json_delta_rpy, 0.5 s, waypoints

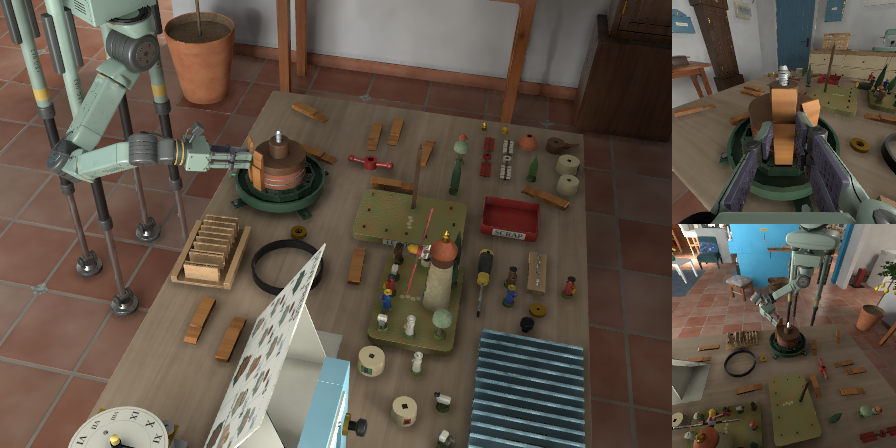R 717 -35 130, 48 84 -25, 87 -50 -1, 27. Base. Camera 1916 -996 1251, -50 55 -66, 73 69 2

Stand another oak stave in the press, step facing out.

{"arm": {"position": {"x": 0.0, "y": 0.0, "z": -20.0}, "grip": 0.14}, "base": {"forward": 0.2, "left": 0.2, "turn_left": 0.0}}
